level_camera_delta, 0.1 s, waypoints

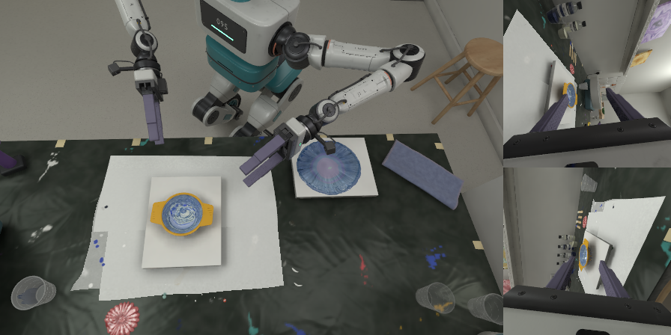R -208 676 392, 17 38 -91, -7 93 37, 60. L 38 631 272, -75 16 -64, -12 -99 -10, 92. Camera 809, 7 90 42, 100 -7 0

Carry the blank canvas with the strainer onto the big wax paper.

done
